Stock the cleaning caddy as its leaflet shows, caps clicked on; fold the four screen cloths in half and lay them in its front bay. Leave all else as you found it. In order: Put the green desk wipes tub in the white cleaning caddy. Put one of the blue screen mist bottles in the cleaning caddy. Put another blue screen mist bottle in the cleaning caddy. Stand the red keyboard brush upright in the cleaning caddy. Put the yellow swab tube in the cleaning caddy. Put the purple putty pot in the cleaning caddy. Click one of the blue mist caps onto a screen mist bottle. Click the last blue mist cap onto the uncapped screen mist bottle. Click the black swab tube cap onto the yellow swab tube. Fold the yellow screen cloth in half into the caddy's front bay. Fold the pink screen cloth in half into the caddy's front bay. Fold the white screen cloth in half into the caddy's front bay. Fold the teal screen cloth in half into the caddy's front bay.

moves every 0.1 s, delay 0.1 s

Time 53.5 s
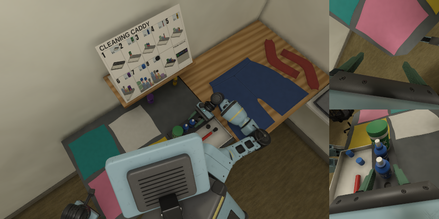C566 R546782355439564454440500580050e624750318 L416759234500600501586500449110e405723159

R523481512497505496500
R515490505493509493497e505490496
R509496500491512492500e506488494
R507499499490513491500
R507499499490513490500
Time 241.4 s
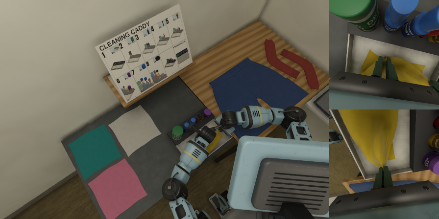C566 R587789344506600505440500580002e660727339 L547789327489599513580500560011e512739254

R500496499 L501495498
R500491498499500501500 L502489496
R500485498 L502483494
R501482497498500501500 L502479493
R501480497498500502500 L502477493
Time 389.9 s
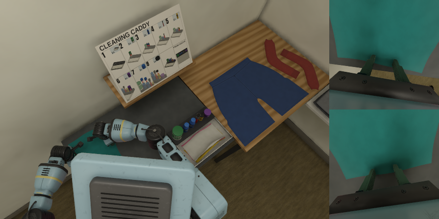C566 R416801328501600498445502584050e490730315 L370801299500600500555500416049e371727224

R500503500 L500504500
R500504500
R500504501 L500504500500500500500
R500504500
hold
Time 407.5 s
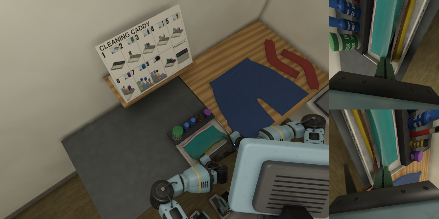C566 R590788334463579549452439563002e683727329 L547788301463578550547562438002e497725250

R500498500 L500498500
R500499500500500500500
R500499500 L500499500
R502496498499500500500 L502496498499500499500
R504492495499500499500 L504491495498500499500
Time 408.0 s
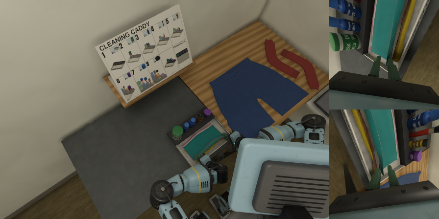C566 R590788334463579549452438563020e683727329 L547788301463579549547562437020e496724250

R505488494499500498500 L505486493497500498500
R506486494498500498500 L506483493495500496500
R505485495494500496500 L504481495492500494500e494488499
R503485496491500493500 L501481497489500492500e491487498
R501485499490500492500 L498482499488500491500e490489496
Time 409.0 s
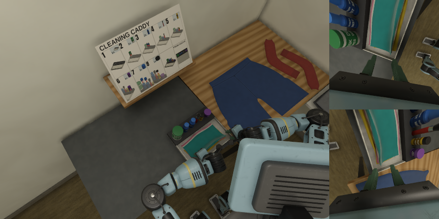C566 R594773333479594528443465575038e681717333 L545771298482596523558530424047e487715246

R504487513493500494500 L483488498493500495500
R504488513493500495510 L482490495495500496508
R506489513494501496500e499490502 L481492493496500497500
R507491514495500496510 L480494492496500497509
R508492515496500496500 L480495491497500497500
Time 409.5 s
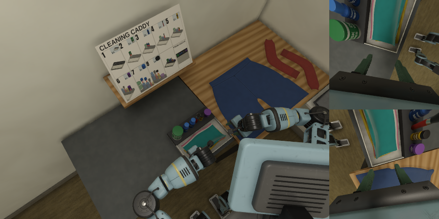C566 R596766340488598516441480578065e680712334 L536765296490599513559517421072e480713239

R509493515497500497510 L480494491497500498509
R510493515497500497500 L480494491497500498500
R511493515496500497511 L480494492497500498508e488493485
R510493515496500497500 L480494492496500498500
R509493515497500497510 L480494491496500498509
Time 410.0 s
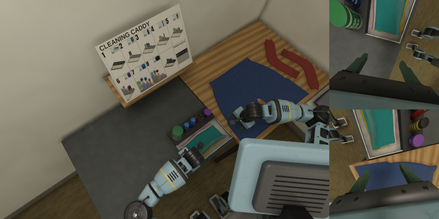C566 R601762348493599509440489579089e682710333 L525762291494600508560509421091e473711231

R510494515497500497500 L481494491497500497500
R510493515496500497507 L481494491497500497507
R509494514496500497500 L482495492497500498500
R507495511497500498504 L484496494497500499503
R506496508 L488497496498500499500
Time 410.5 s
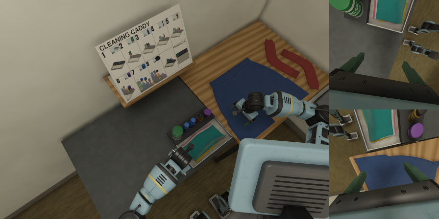C566 R606759356498600502439498579110e681709334 L515759287499600502560502420110e469710223

R505497506499501499500 L492497497499500499500
hold
R500500501500500499500 L499500499
hold
hold
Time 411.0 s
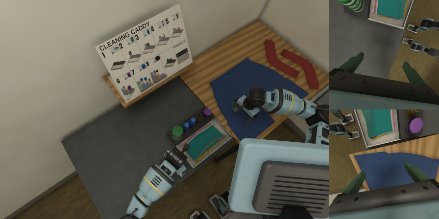C566 R608758358500600500440500580110e681709334 L512758285500600500560500420110e468709222

R497501498500504500496 L504502503499495500496
R494503495500509500490 L508503505499491500490
R492506493500513500500 L512505508500487500500
R490507491500516500493 L514506509500484500493
R488507489500517500500 L515507510500483500500
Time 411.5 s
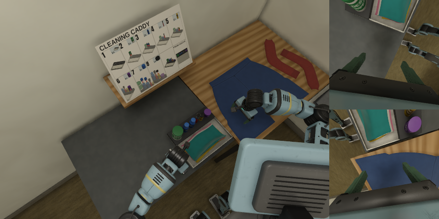C566 R605760355500600501452500588094e679710335 L516760288500600500571500430094e470711226

R488507489500518501493 L515507510500482500493
R488507490500518501500 L516508510500482500500
R489507490499517500493 L516508510500482500493e510502514
R489507490499517500500e491501504 L516507510500483500500
R488507490500518500493 L515506510501483500493
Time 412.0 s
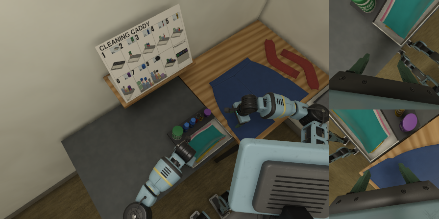C566 R599764350500600500483500599079e674712337 L524764293500600499590500457079e476713234

R488507490500518500500 L516507510501482500500
R489507489500518500494 L516507510500482500494
R489507490500517500500 L515507510500483500500
R489507490500517501493 L516507510500483500493
R489507490500518501500 L516507510500482500500
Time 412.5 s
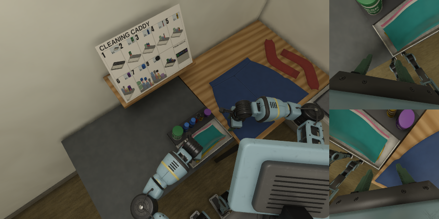C566 R593767344500600500516500599060e669715338 L532767299500600500599500489060e482716241

R489507490500518500493 L516507510500482500493
R489508490500518500500 L515508510500483500500
R490509490499517500500 L514510509500483500500
R491511491499517500500 L513511507500482500500
R492512491500518500500 L511512505501482500500
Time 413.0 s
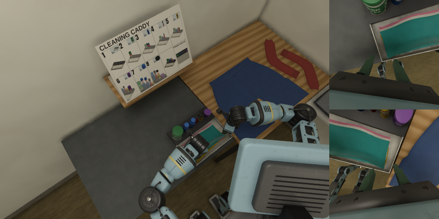C566 R587772339500600500547500588052e664719339 L540772304500600499598500522052e489721246

R493514491500518500500 L510514504501482500500e508507504
R493515492500518501500 L510516504500483500500
R494516492500518501500 L510515504500483500500
R494515492500517500500e494506500 L509515503500483500500
R495514492500515500500 L509514503500484500500
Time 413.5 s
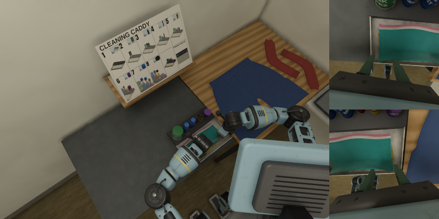C566 R583780334500600500574500568052e660724339 L546779306500600500585500552052e494725248

R495512494500514500500 L507512503500486500500
R497509495500510500500 L506509502500490500500
R497506497500507500500 L504506501501493500500
L502503501501496500500
R500501499500501500500
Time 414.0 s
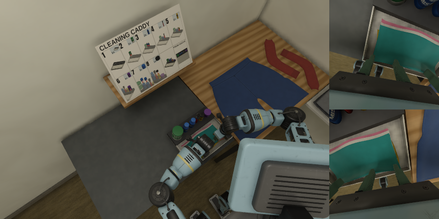C566 R581785331500600500586500552052e658727338 L549785307500600500573500568052e497729249

hold
R500500500
L500501500
R500501500 L500502499
R500503500 L500503499
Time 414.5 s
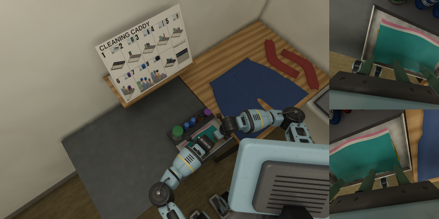C566 R581785331500600500586500552052e658727338 L549785307501600500573499569052e497729249

R501505499 L500504499
R501505499 L500505499
R501505499 L500506499
R501505499 L501506499
R501506499 L501506499
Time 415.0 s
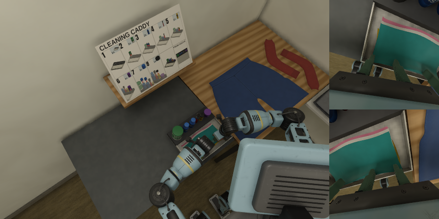C566 R582788331500600500586500552052e658728338 L549788306500600500573499569052e497730249

R501506499500500501500 L501505499
R500506499 L500506499
R500505499 L501506499
R501505499 L501506499
R501506499 L501505499
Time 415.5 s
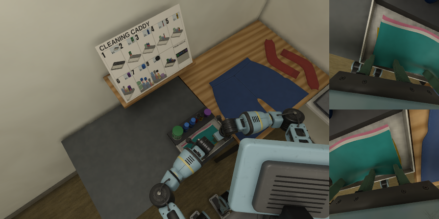C566 R582791330500600500586500552052e659729337 L550791306500600500573499569052e498732248

R501506499 L500506499
R500506499 L500506499499501500500
R500506499 L501506499
R501505499 L501505499
R501505499 L501505499
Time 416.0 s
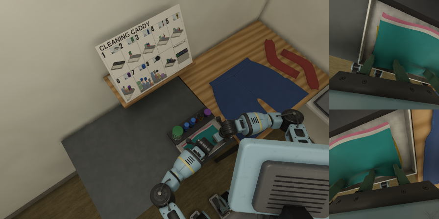C566 R583794330500600500586500552052e659730337 L550794305501600499573500568052e498734248

R501505499 L500505499
R500505499 L501505499
R501504499 L500505499
R501504499 Le500498501
R500500500 L500500500
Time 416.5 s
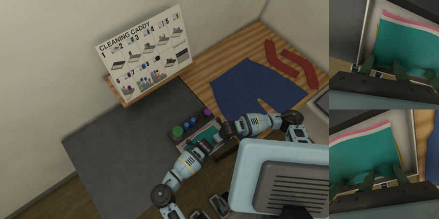C566 R583796329499600500586501552052e660731336 L550796305501600499573500568052e499734247

hold
hold
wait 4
R500499500 L500499500
R500498500 L500498500
R500497500 L500496500
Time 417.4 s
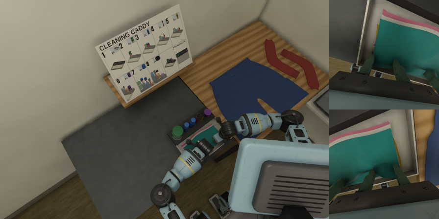C566 R583795329499600500586500552052e659731336 L551796305501600500573500568052e498734248

R500496500 L500495500501500501500
R501495500 L500495500
R501495500 L500495499
R501496500 L501495498
R501497499 L502497498
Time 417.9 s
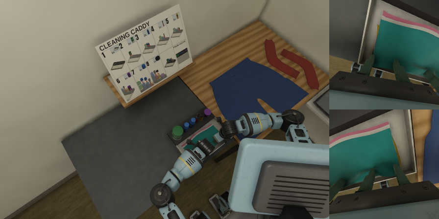C566 R583793329500600500586500552052e660730337 L551793305500600500573500568052e498733248

R502498498 L503499497
R502499497 L504500496
R502500497 L504500495
R502501497 L503501495
R502502497 L502502496
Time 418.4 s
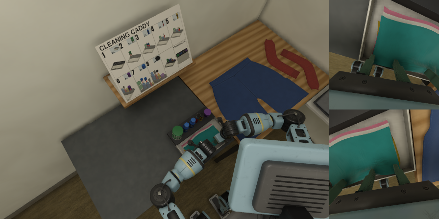C566 R584792328500600500586500552052e661730336 L552793303500600500573500568052e498733247

R502503498 L502503497
R501504499 L502504498
R501505499 L501504499
L501504499
R500502500
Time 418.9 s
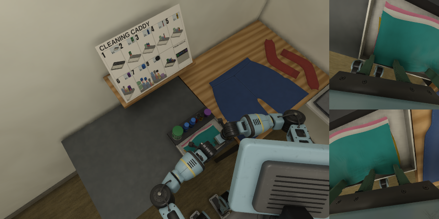C566 R585794327500600500586500552052e661731336 L553794301500600500573500568052e498734247

R500502500 L500502500
hold
hold
hold
hold
R500496500 L500495500500499500500
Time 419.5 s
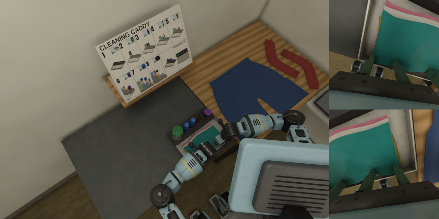C566 R585794327500600500586500552052e661731336 L553795301500600500573500568052e498735247

R500491500500500499500 L500491500
R500487500 L500486500
R500485500 L500484500
R500483501 L499482501
R499483502 L498482503
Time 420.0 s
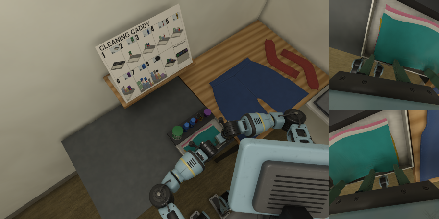C566 R585787327500600500586500552052e661729337 L553788301500600500573500569052e497732248

R498483502500501500500 L498482504
R498483502 L497482504
R498483503 L497483504
R498483503 L497483505
R498484502 L497485504
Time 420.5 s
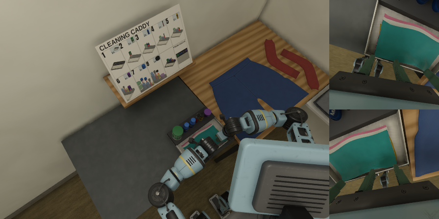C566 R584778329500600500586500551052e660725338 L552778304500600500573500569052e496727249

R498486502 L497486504
R499490502 L498490502
R499493501 L499493502
L499497501
R500499500
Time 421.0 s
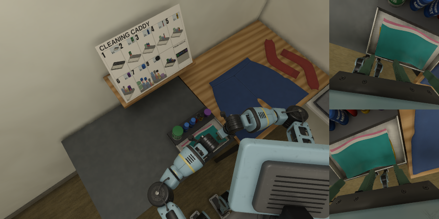C566 R583773329500600500586500551052e659724339 L551773305500600500573500569052e496725250

hold
hold
R507497505500499500506 L493496495500501500506
R514492511500498500516e515489499 L486492489500501500516
R521488516500498500500 L478487483500502500500
R526485519500498500510 L473485479500502500511
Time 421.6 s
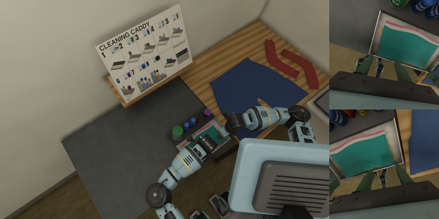C566 R587771333500600500585500553068e665720338 L547771302500600500574500568068e491724246

R529484521500498500500 L470484478499502500500
R529484522500497499511 L470484478499503500510
R529484522500497499500 L470484477499503500500e473485476
R529484521500498500510 L471484477500503500510e472476475
R529484522501498500500 L471483478500502500500e475478473
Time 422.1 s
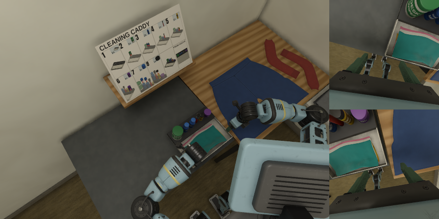C566 R602762344500600500582500557096e680713334 L531762290500600500577500564095e476717233

R528484522501498500507 L471484478499502500508e479484473
R525486520500498500500 L473485480499502500500e483489475
R523488516500498500504 L477488482500502500504
R517490513500498500500 L483490487500502500500
R512494509 L488494491
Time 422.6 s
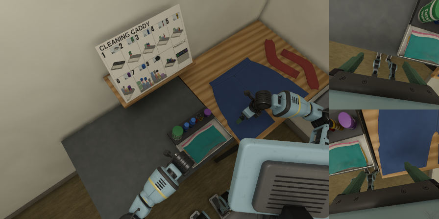C566 R616755354500600501580500560110e689708329 L517755279500600500579500561110e467711220

R506497505 L494497496
L498499499
R500500500
hold
hold
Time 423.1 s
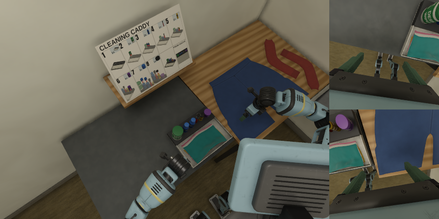C566 R618754356500600500580500560110e690707329 L514753278500600500580500560110e466711218

R500500500
hold
hold
hold
hold
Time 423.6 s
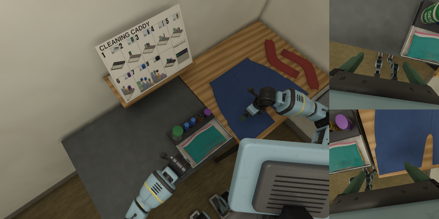C566 R618754356500600500580500560110e690707329 L514753278500600500580500561110e466711218

done
